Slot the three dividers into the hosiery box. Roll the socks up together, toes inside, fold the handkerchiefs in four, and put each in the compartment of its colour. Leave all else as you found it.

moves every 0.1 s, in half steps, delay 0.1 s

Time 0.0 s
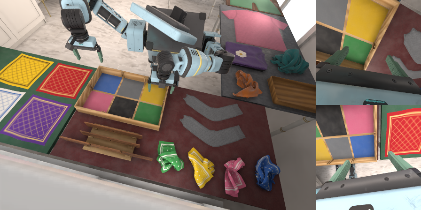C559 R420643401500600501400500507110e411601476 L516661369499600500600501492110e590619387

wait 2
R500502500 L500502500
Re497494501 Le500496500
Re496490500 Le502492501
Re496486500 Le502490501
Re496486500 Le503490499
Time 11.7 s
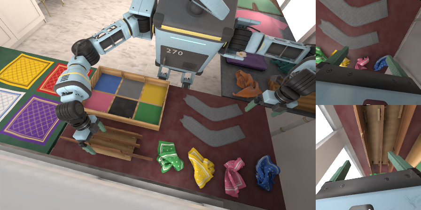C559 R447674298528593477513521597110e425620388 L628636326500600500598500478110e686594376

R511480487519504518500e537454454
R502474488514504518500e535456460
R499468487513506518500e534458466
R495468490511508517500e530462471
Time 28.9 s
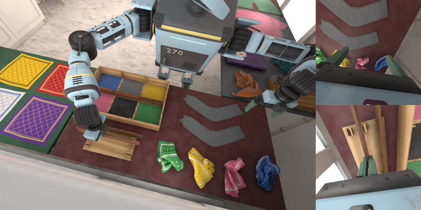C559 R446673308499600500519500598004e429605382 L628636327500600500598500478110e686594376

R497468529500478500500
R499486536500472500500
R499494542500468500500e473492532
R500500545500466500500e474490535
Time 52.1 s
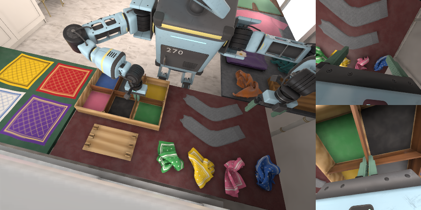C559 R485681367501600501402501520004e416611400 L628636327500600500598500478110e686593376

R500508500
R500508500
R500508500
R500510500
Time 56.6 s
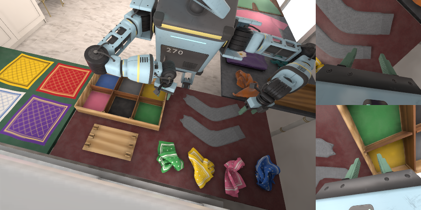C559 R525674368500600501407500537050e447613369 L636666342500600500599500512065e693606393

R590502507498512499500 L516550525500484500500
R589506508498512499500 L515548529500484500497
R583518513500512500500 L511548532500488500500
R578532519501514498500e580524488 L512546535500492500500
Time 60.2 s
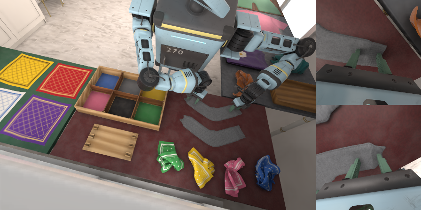C559 R574698379500600500422500562043e499633363 L642697363500600500596500528042e695607408

R503504497500500500495 L498504499501500498497
R504504495 L496504499
R504504495500500500494 L494506498500500500490
R504506495 L496504499
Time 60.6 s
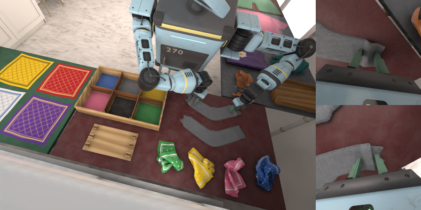C559 R575698379500600500422500562033e499633364 L641697363500600500596500528033e695607406

R503504497500502500495 L498504499500500500494
R504504495 L496506499
R504506495500500500494 L496504499501500498495
R504504495 L496504499
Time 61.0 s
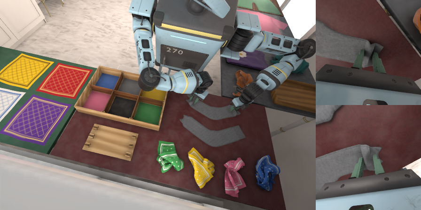C559 R576698378500600499422501563022e500633364 L640697363500600500596500528022e695607406

R503504497500500500494 L497504497500500500494
R504506495 L494504498
R503504497501500503495 L496504499500500500495
R503504497 L495504496
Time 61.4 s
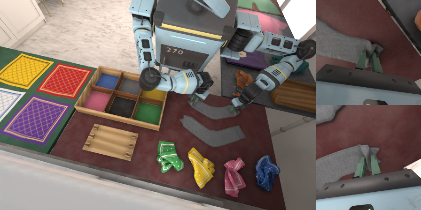C559 R576698377500600499422501562011e501633364 L639697363500600499596500528011e695607404

R503506497500500500497 L497504497500500500497
R504506495 L496504499
R503504497500500500495 L496504499500500500495
R504504495 L494504498
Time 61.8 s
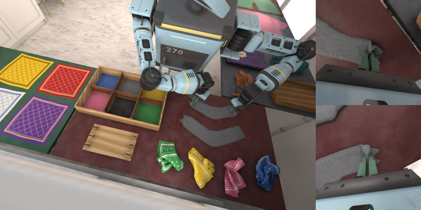C559 R577698377500600500422500562004e502633364 L638697362500600499596500528003e694607403

R503506497
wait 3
R501504498
hold
hold
L499504497
R500494494 L498494493
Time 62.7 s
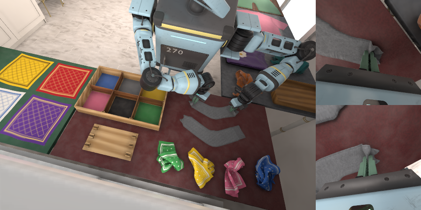C559 R578698376500600500422500562004e502633364 L638697362500600500596500528003e694607402

R499482487 L496482488
R496466481 L495468481
R494456476 L495456474
R492454471 L494452472
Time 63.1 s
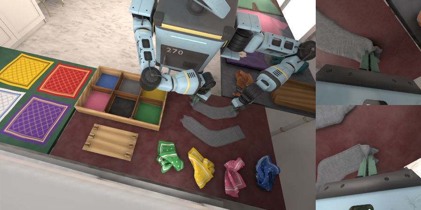C559 R577694374500600500422500562004e501631363 L637693360500600500596500527003e694607402

R493454469 L493454469
R493456469 L493458467
R491458467 L494458466500498500500
R491462462 L491462462
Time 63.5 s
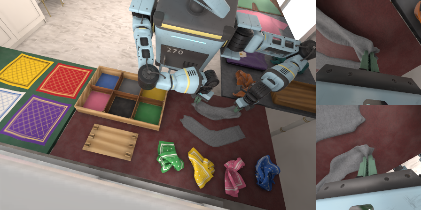C559 R576684367500600499422500562004e499625361 L636683353500600500596500527003e694606399

R491466458e488472491 L491466458
R490474453 L488474453
R489482451 L489484451
R488490448 L488490446
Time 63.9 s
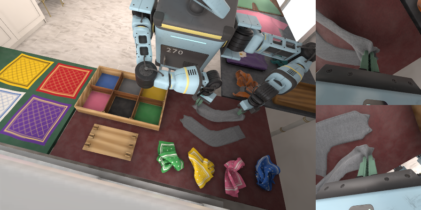C559 R573676357499600500422500563004e496620359 L633675343500600500596500528003e692605389

R486494447 L488494446
R487496446 L487496446
R487496446 L487496446
R488496448 L488496446
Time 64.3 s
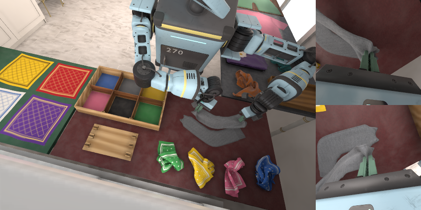C559 R571674345499600500422500563004e495618359 L631673331500600500596500528003e688603379

R488496448 L488496446
R488496448e501486498 L488496446
R487496446 L488496446
R487496446 L488496446
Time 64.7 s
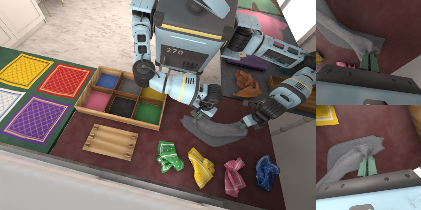C559 R569673335500600500422500563004e495617358 L629673321500600500596500528003e684603372

R488496448 L490496449
R490496460 L490496460
R494496472 L492496471
R497498486 L498498484
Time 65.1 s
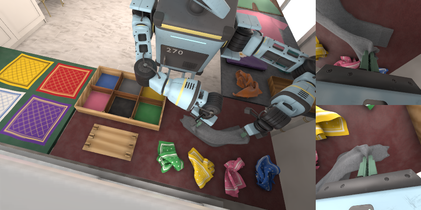C559 R566672324499600500422500563004e497615358 L626672310500600500596500528003e679602364

hold
hold
hold
hold
hold
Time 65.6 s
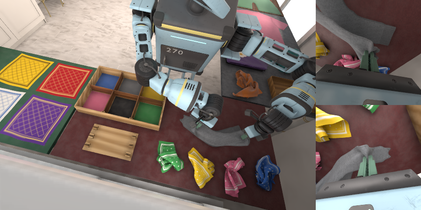C559 R566672322499600499422500563004e497615358 L626671308500600500596500528003e678602363

R498504495 L498504495e496496494
R496510488 L498510489e490494488
R496518481 L496516483
R495522481 L494520483
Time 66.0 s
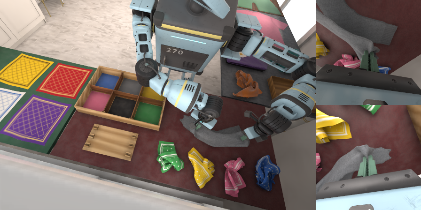C559 R565674320499600500422500563004e498616359 L625673306500600499596500528003e677601360

R498526495 L498524495
R501524509 L503524510
R504524519 L505526519
R507524522 L506524524
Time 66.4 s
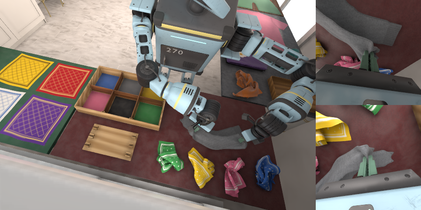C559 R565679320499600499422500562004e498618359 L625678306500600500596500528003e676602360

R506524524 L503524525
R504524523 L504524523
R504524523e496510500 L506524524
R505524521e497508501 L507524522
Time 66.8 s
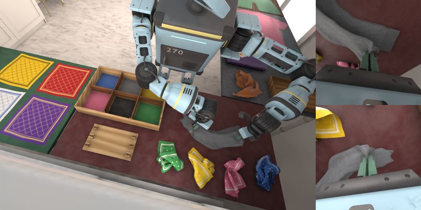C559 R566684325500600499422500563004e497622360 L626683311500600500596500528003e678604362

R507524522 L505526521
R507526522 L505526521
R504528523 L505526521
R505524521 L505524521
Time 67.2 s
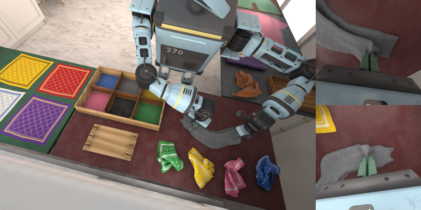C559 R567690330500600499422500562004e497624360 L627689316500600500596500528003e680606365

R507524522 L506524524
R505524521 L506524524
R504518517 L504520517
R502514511 L502514511
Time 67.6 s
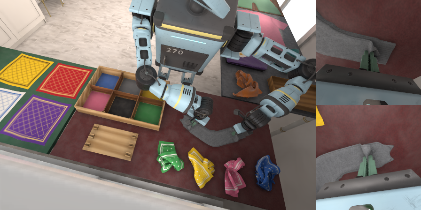C559 R568695335500600499422500562004e496628361 L629694321500600500596500528003e681607367

R502508507
L501502503
hold
hold
hold
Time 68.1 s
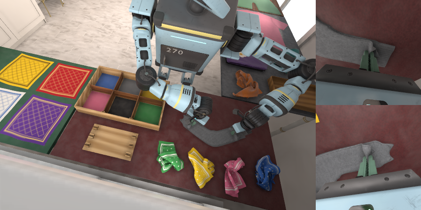C559 R568696336500600499422500562004e496629362 L629695322500600500596500528003e682608368

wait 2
R499502502500500500510 L500500500500502500510
R497502503500500500505 L504500500500502500506
R494502504500500500511 L506500500500500500507
R494500504 L507500503
R494500504502500501519 L507500503500500500510
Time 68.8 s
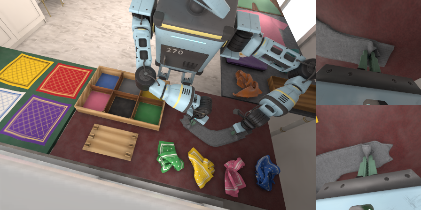C559 R568696336500600499422500563004e496629362 L629695322500600500596500528012e682608368

R494500504 L506500502
R494502504500500500507 L506500502500500500508
R494502504 L506502502
R496500505500500500508 L506502502500500500507
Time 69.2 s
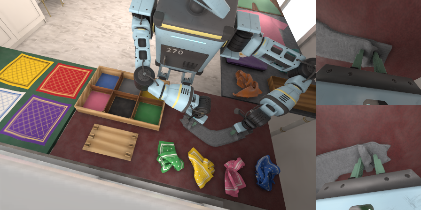C559 R567696337500600500422500563030e494629362 L631695323500600500596500528030e683608369

R497500503 L508502501
R495502502500500500507 L508502501500500500508
R494502504 L507502503
R494502504500500500508 L506502502500500500507
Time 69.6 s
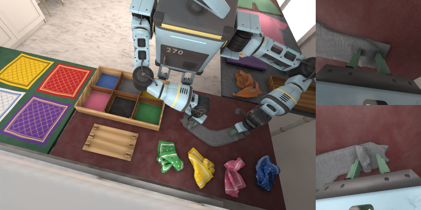C559 R566697338500600500422500562045e493630362 L632696323500600500596500528045e683608370

R494502504 L507502503
R494502504500500500507 L507500503502500501508
R494502504 L506500502
L504502500
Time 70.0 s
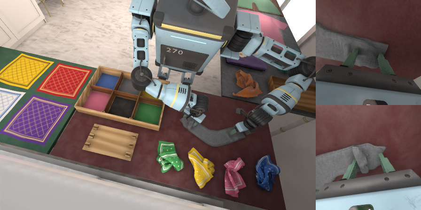C559 R564697339500600500422500563060e491630362 L634696324500600500596500528060e684608372

hold
R499500502
L502500501
hold
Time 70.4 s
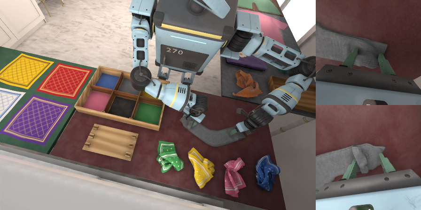C559 R564697340500600500422500562060e490630362 L634696323499600500596501528060e684608372

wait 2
R500502500
R500504500
hold
R500504500
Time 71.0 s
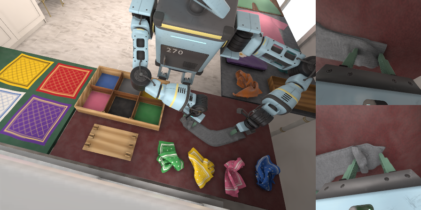C559 R564697340500600500422500563060e491630362 L634696324499600500596500528060e684608372

R500506500500500500494
hold
R501506498502500501488
R503506497
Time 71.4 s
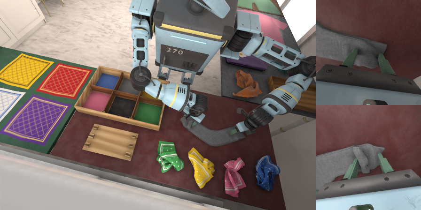C559 R564697339501600499422501562054e490630362 L634696324499600500596500528060e684608372

R503504497501500503494
R503506497
R503506497502500501494
R503506497
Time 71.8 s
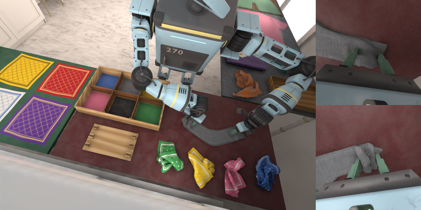C559 R565697339500600499422500562042e492630362 L634696324500600500596500528060e684608372

R503506499499500502494
R503506497499500502500
R503506497502500501492
R503506497
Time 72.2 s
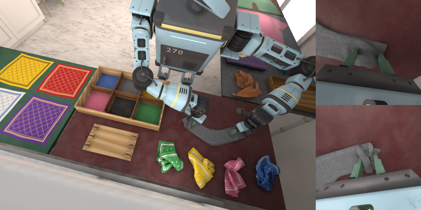C559 R566697338500600499422501562030e493630362 L634696324500600500596500528060e684608372

R503506497502500501495
R503506497
R503504497499500502493
R506506496
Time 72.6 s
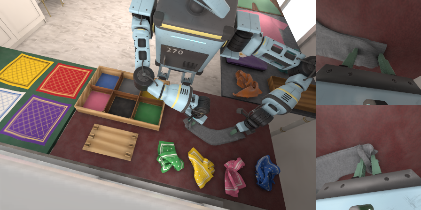C559 R567697337500600500422500562017e494630362 L634696324500600500596500528060e684608372

R503506497502500501497
R503504497
R505504498
R506506496
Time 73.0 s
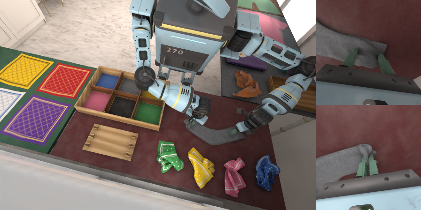C559 R567697337500600500422500562008e495630362 L634696324500600500596500528060e684608372

R506506496
hold
hold
hold
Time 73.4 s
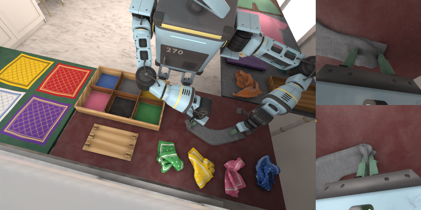C559 R568697336500600500422500562008e496630362 L634696324500600500596500528060e684608372

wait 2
R503500499 L500490500
R503492499 L500476500
R503480497 L501460498
R501470496 L503448499500500500503
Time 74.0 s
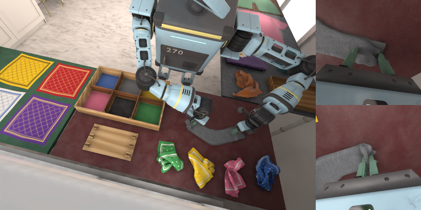C559 R568696336500600500422500562008e496630362 L635692324500600500596500528060e685607373

R503458493500502500500 L506448500500504500500
R504452489500504500500 L508454501501508498500
R507448488500504500500 L511458500501508498500
R506448485500504500500 L511460500500508500504
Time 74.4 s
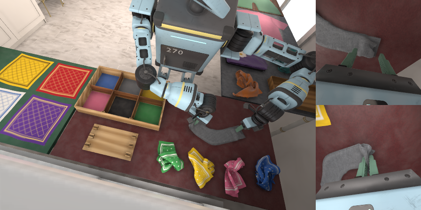C559 R569687334500600500423500564008e497626361 L636681324500600500597500524063e687605377

R506446485500504500500 L511460500500510500500
R506446485500504500500e507466494 L513462501500510500503
R504448484500504500500e505466493 L511462500500510500500
R501446485501506498500e502470494 L508462501502508501503
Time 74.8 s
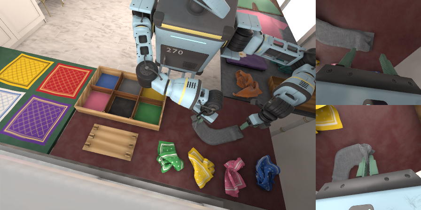C559 R570675331500600500425500566008e498619359 L639673324500600499599500517070e689604380

R498446489501508498500e500472496 L506466500501508498500
R494444489500508500500 L504470500500508500503
R488448491500510500500 L503476499500508500500
R486446492500510500500 L503476499500508500503
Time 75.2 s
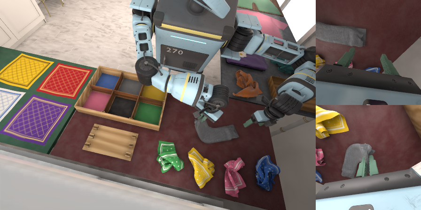C559 R570663328500600500429500570008e498613358 L640665324500600500599500510076e689603382

R485448494500510500500 L500476500500506500500
R485448494500512500500 L500474500502506501503
R487446495500512500500 L500474500500508500500
R487446495500510500500 L498476499500508500504
